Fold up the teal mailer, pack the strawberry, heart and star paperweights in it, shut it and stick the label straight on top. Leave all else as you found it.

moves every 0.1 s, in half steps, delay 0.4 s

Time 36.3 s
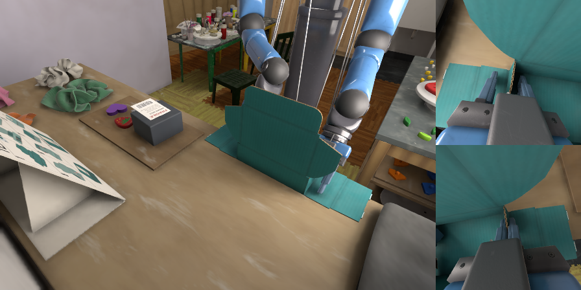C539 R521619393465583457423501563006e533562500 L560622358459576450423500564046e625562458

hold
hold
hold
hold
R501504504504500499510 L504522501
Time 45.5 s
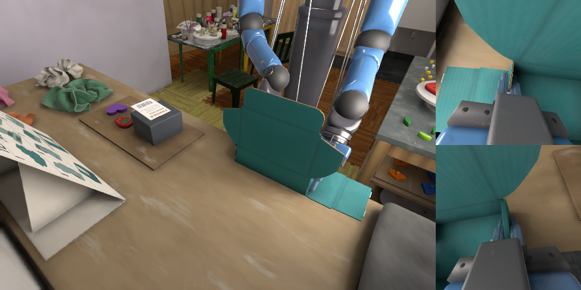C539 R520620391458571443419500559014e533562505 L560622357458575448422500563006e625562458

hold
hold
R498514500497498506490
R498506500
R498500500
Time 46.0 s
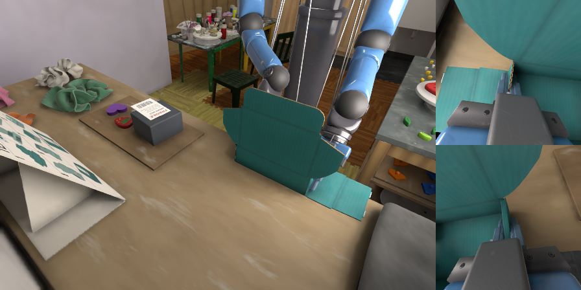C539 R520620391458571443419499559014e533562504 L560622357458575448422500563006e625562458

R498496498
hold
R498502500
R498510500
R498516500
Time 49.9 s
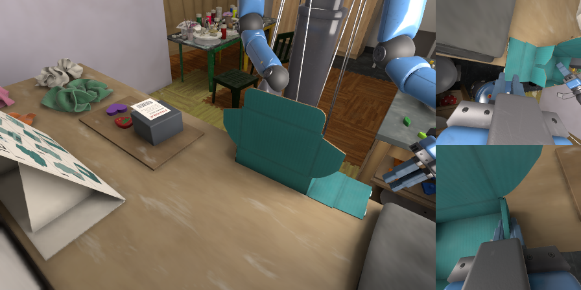C539 R520620391459572444418499557013e533562504 L606615353434575505436440548016e627560432

L489538504507500505500
L480524509
L473514518500498500500
L471504520
L475494516
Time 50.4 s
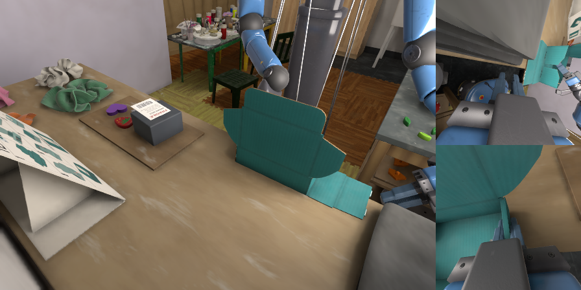C539 R520620391460572444418499557013e533562504 L609630352424563514446426540016e635553413

L482480511502500500500
L489466508503500505500
L491456507505500507500
L487456508507500507500
L478462509507502507500
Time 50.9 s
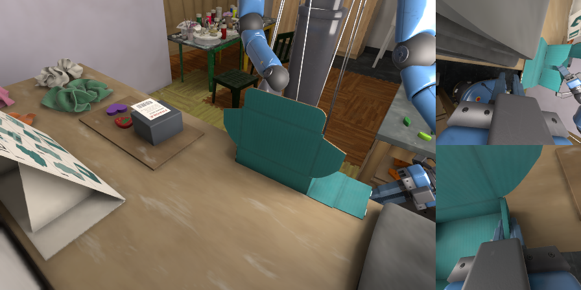C539 R520620391460572444418499557013e533562504 L602630356424563513446426540016e631556419

L464472509505502507500
L451484505503502505500
L440496497504504501500
L429502489506506499500
L428502483505506497500
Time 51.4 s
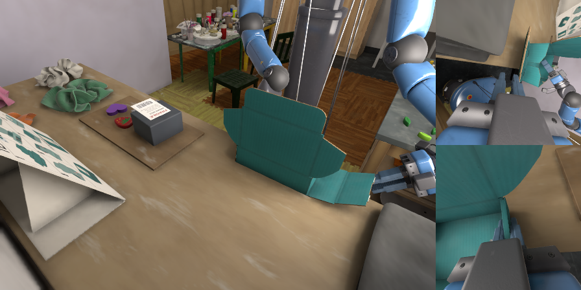C539 R520620391459572444418499557013e533562504 L598619358420558516450421536016e629558424

L438496480502506498500
L448490484502504498500
L461488490502502498500
L477494494
hold
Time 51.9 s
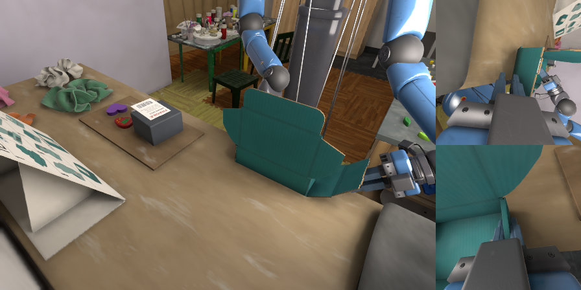C539 R520620391459572444419499559013e533562504 L582617356422558523451421536016e625557422

hold
hold
L491496503502500502534
L485488506503500505500
L485486506503500505500
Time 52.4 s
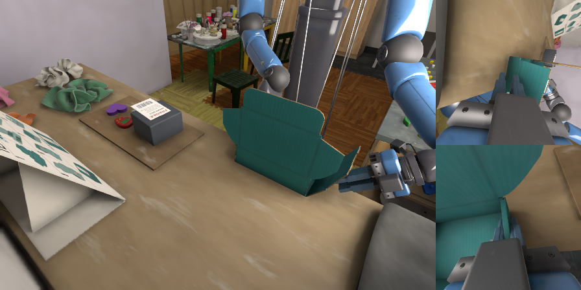C539 R520620391459572444419499559013e533562504 L575615354423559525451421536016e622556419

L489488504
L480492511502500502500
L468494521
L461496528498500498500
L461498528495500491500
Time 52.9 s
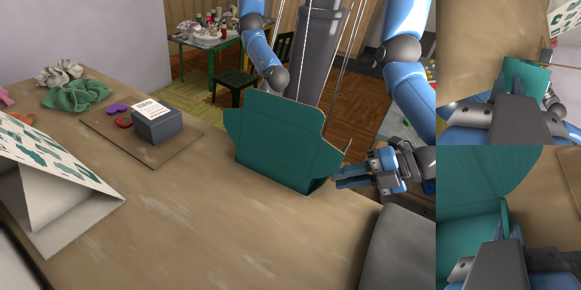C539 R520620391459572444419499558013e533562504 L572612356422556526453419535027e622556420

L468504523485500479500
L479510519477500466500
L486514512472500459500
L491518507468500457500
L493520503466500456500
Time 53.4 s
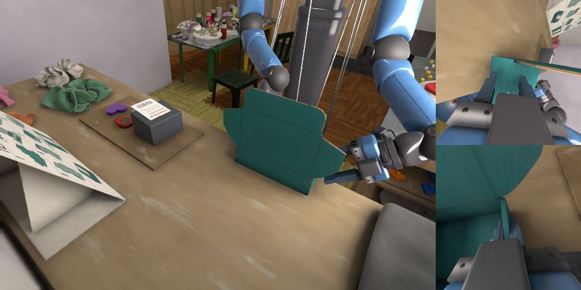C539 R520620391459572444418499558013e533562504 L564610361424561524449422538050e620559427

L496522501466500456500
L498522498467498463500
L500524498468498471500
L501526496469498479500
L501528496468498485500
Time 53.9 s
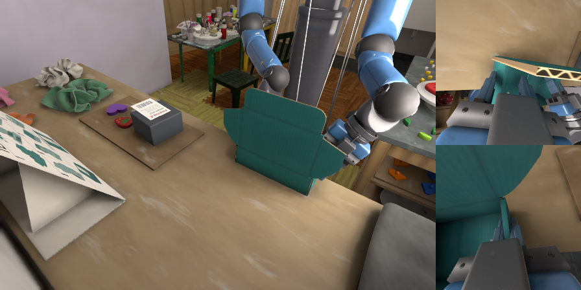C539 R520620391459572444418499558013e533562504 L561612364454589501426461555050e618562440

L501526494473498492500
L499524496480500499500
L499516496488500500500
hold
hold
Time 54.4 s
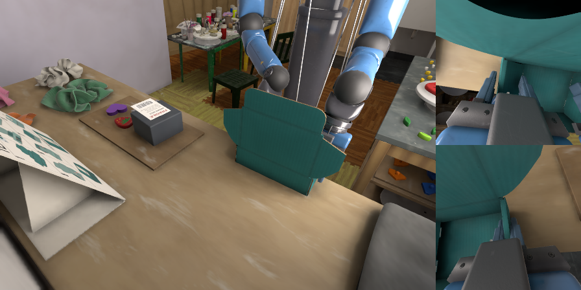C539 R520620391459572444418499558013e533562504 L560618364475593473420496560050e620563449

L507506493489498506460
L512504490476496514460
L512502488471498518460
L510500487471500520460
L508500487475500518469
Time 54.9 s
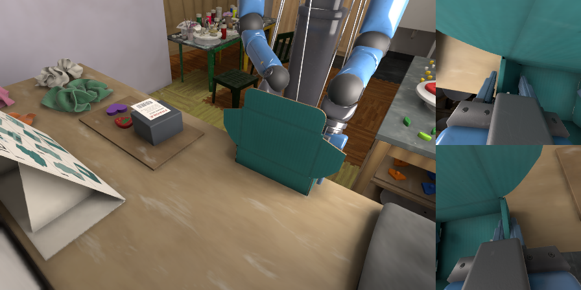C539 R520620391459572444418499558013e533562504 L560619363474590465420501560050e622563452

L506504487480498513500
L503508490483498505500
L503510492
L503512494496500499500
L503514494
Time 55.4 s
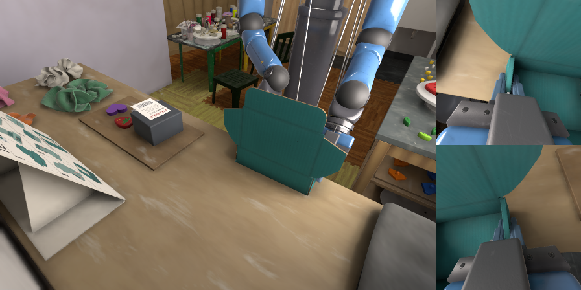C539 R520620391459572443418499557013e533562504 L563618361460574445419500558015e628562462

L501520494
R493526503 L501528496
L503534496
L503540496
L503540496
hold
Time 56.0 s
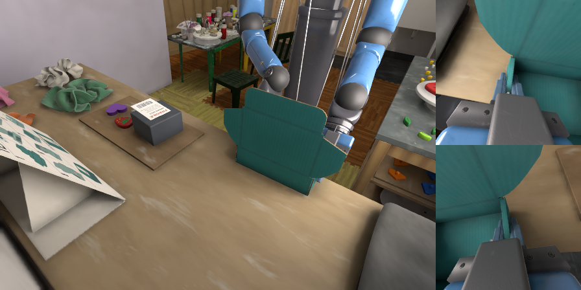C539 R520620391460572444418499557013e533562504 L563618360459570441419501558013e629562464

hold
L503536496502500498507
hold
hold
L502536498
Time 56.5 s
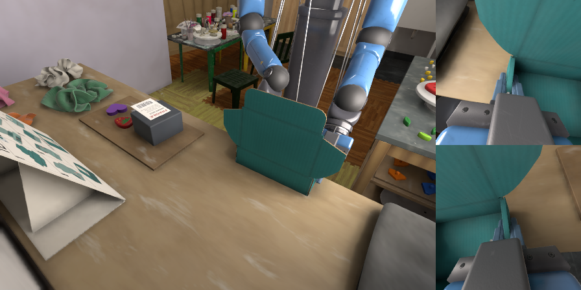C539 R520620391460572444418499557013e533562503 L563619360459568440419502558013e629562464

L503532496500500498507
hold
hold
L501528496
hold
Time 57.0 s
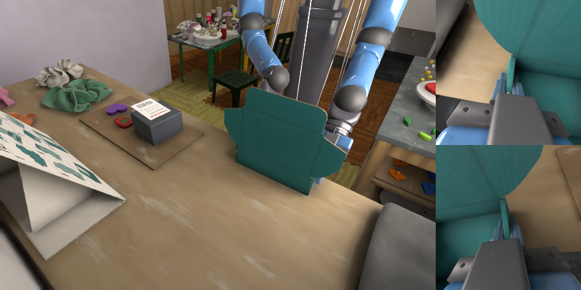C539 R520620391459572444418499558013e533562504 L563620360459569441419501558014e629562464

hold
R490518500495500505500 L497518495498498502490
R483510495 L493508493
R472508488495496505500 L485506492498494502500
R460510484497492506500 L477508490498492502500
R452510481497492506500 L469508493498490500500
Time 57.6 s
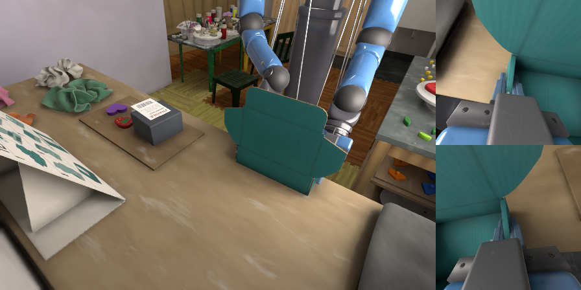C539 R520620391459572443418499558013e533562504 L563620360460570441419502558014e629562464

R447510478497490506500 L465508493498488500500
R441512473497488504500 L461508490498486500500
R438512470497488504500 L457510489498484500500
R436510468497488506500 L455508489498484502500
R436510468495486505500 L457508489498484502500
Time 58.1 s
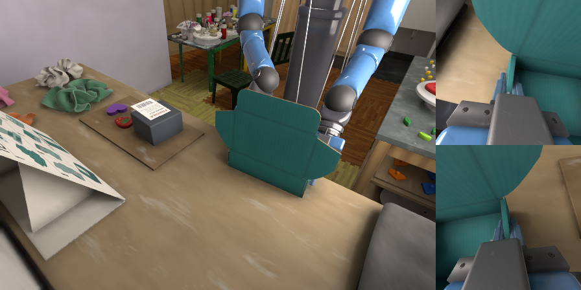C539 R513620386463571440414499552013e533562503 L557620359464570439415502552013e628562460

R440510471495488503500 L459508492496486501500
R445512473495490503500 L460508494496488499500
R453512477495492505500 L467508493496488499500
R461510480495494505500 L475508494498490500500
R470512485495496503500 L482510497498492500500
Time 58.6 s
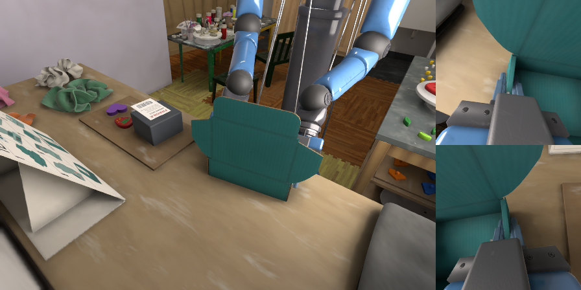C539 R498620378472571436408499539013e530561496 L546620356472570434408501540013e622563452

R479512491495498503500 L488508498
R486510496 L496508499
R492510499
hold
hold
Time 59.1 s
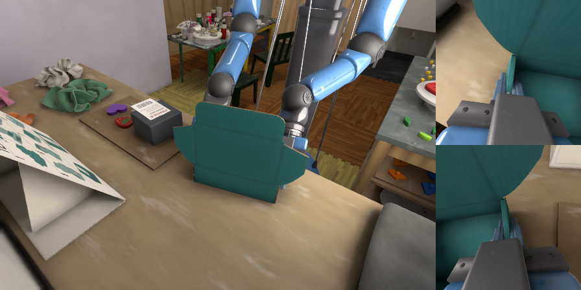C539 R489620372477571434405499532013e525560489 L538620355478570433405502533013e614562446

R500502502500500500500 L500502500500500500500
hold
hold
hold
hold
R501498504500500500500 L502500502500500500500
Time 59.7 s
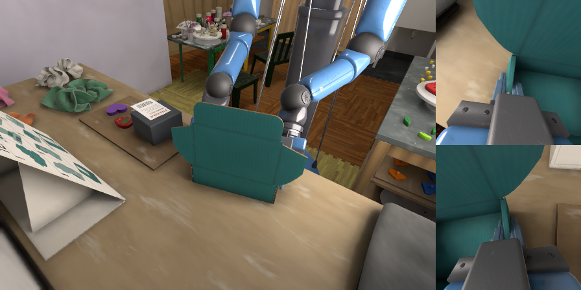C539 R488620372477572434405499532013e525560489 L538620355477570433405501533013e614562446

hold
R502500502
hold
hold
hold
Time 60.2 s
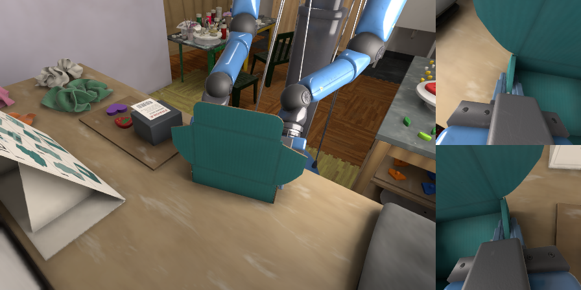C539 R488620372477572434405499532013e525560489 L537619355477570433406501533013e614562446

R502500502500500500537 L502500502500500500535
hold
hold
hold
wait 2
L502502502
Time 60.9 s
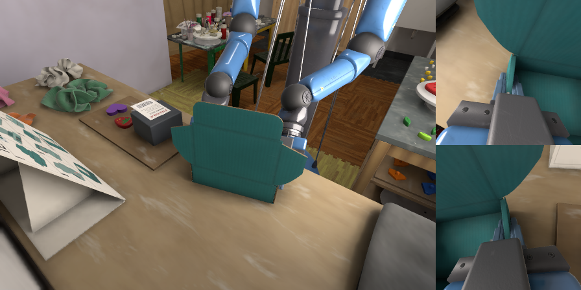C539 R488620372477572434405500532020e525560489 L538619355477570433406501533013e614562446

hold
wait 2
R501496504498500502500 L503496505498498500500
R504482513493500505500 L508480515496498499500
R509462524 L514456528
R512430540 L520424543502498500500
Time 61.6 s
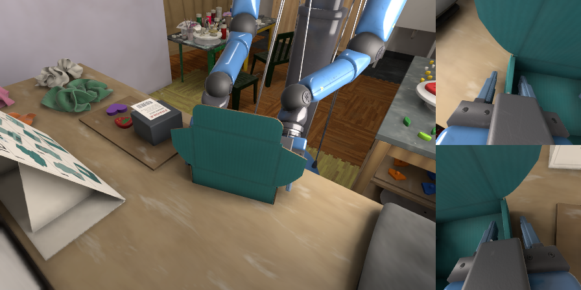C539 R488620372477572434405499532050e525560489 L538619355477570433406501533048e614562446

R504408551506500499500 L527408549509492505500
R467420554526500490500 L538432528525478520500
R428444550543500482500 L546464503541466535500
R405462552551496482500 L549480487549460540500
R399474565549492483500 L547484483550458540500
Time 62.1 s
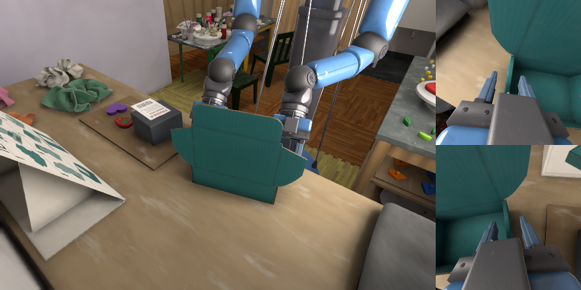C539 R489608379476570433405498532050e528561497 L541606361478570432405500531048e619563451

R406484585538486488500 L545484485549458540500
R418490601525482494500 L544482489549460540500
R430496611514478498500 L536482487549460540500
R438500616508474499500 L525486484549460540500
R440506614506474501500 L516492478549460540500
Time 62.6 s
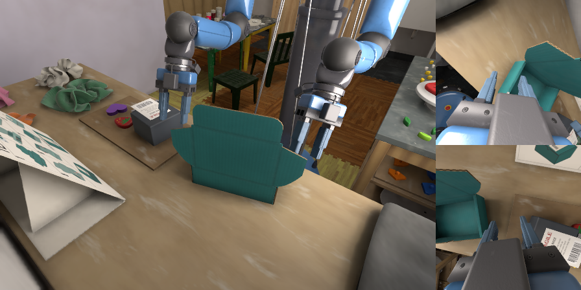C539 R468595394489593464404500527050e518558487 L553597361471585456408463490048e622563452

R438508612504474501500 L508494475550460540500
R438506612504474501500 L504494472551460538500
R440506614506474501500 L506490473549460538500
R440506614506474501500 L508488475549460540500
R443504609504476501500 L508488475549460540500
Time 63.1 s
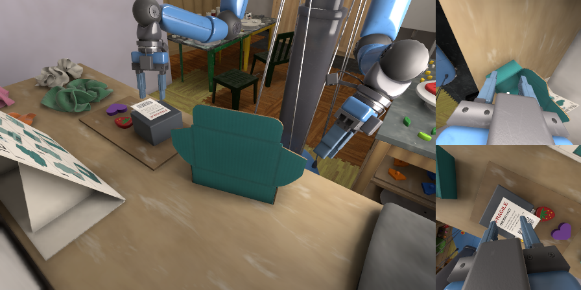C539 R448594427498596472400499502050e511559495 L560593355446583484444451433048e618562441

R454504586502480500500 L507488471547460540500
R469504560502486500500 L507490471545462537500
R485504532 L508492477536470530500
L506494485525478520500
R502500502502500500500 L505498495513488510500
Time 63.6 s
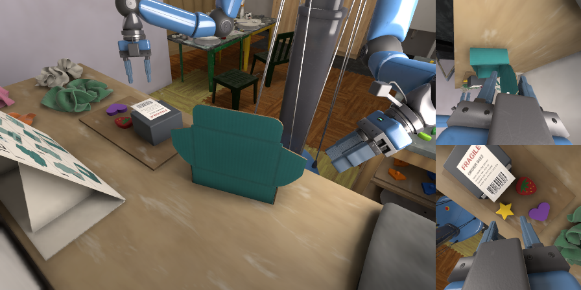C539 R432595455504597475402499479050e504558501 L562589346422562494492479403048e620560432

L502500500
hold
hold
hold
hold
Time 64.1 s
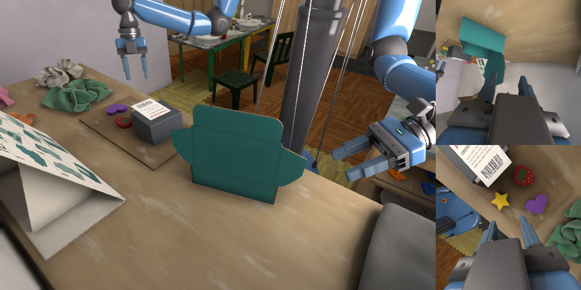C539 R430596459505597477403499476050e503557502 L563588342414550491511500401048e621560431

R501500504 L501500504
L501498506
R501500504 L501498506
R499500504
hold
R502500502
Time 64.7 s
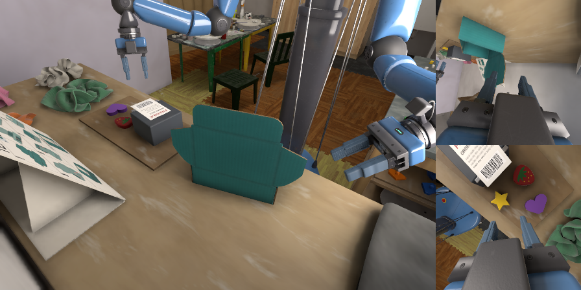C539 R430596459505597477403499476050e503557501 L563588343414550491510500401048e621560431

B500498503
B501489515
B503477532
B504466547
B504460556
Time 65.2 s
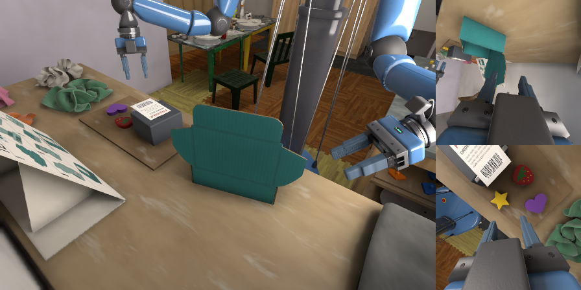C539 R430595459505597477403499476050e503557501 L563588343414550491511500401048e621560431

B505458558
B505463551
B503473538
B501487521
hold
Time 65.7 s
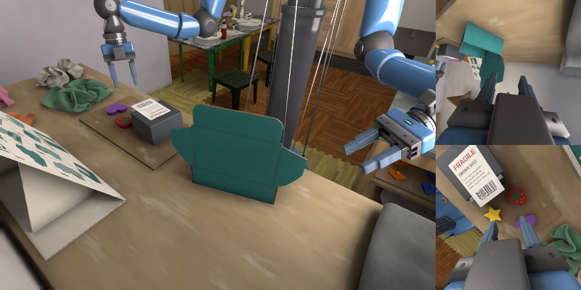C539 R424596442509597478408499461050e491557496 L573587348417550477526500403048e617560442

hold
hold
hold
hold
hold
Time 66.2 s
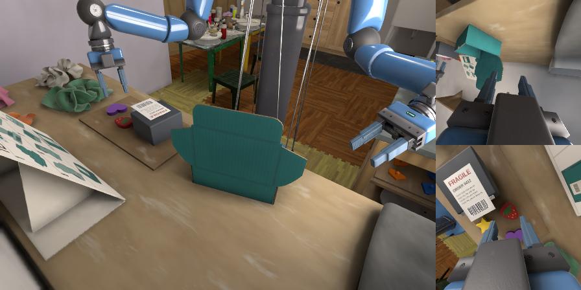C539 R421595430511597479412499453050e481557490 L579588351419550470535500406048e613560451

hold
hold
hold
R502504502500498500528
R502526500502488500500
